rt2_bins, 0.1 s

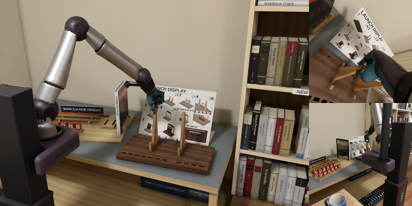R 515 -296 227, 0 -18 -98, 100 5 -1, 7, tips 15 31 124, 16 60 125, 7 45 62, -10 43 56, -21 39 53. Base. Camera -788 -826 802, 86 35 -36, 38 -93 -1

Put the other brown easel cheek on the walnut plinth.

0 128 128 127 128 128 128 255 128 128 128 128 128 128 128 128 128 128 128 128 128 128 128 128 128 128
